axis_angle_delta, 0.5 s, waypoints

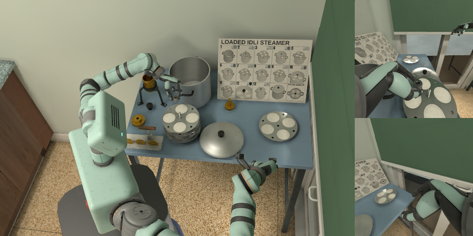R 541 -163 265, 19 69 -70, 96 -27 0, 29, tips 13 11 105, 13 68 106, 5 37 62. L 399 321 196, -18 -68 -71, -97 25 1, 8, tips 13 -24 104, 13 -53 105, 5 -37 56. Base. Camera 121 -729 1412, 15 60 -78, 92 -39 -12

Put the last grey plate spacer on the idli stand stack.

right position: 0.0 0.0 0.0; gripper: 2.9; thumb: 0.0 0.0 0.0; index: 0.0 0.0 0.0; middle: 0.0 0.0 0.0
left position: -0.4 -4.4 -2.1; rotation: -0.12 -0.19 -0.98 2.1; gripper: 0.0; thumb: 0.0 -0.5 -0.1; index: 0.1 0.5 -0.1; middle: 0.0 0.0 0.0
base: 0.0 0.0 0.0
